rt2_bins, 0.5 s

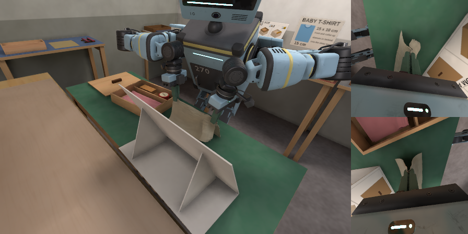R 430 -7 886, 2 16 -99, -99 12 0, 2. L 466 206 885, -3 -15 -99, 99 -16 0, 3. Base. Camera 1010 393 1286, -67 -46 -58, -59 80 5

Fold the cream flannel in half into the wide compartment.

0 145 71 179 124 128 130 251 134 72 179 131 127 140 250 128 128 128
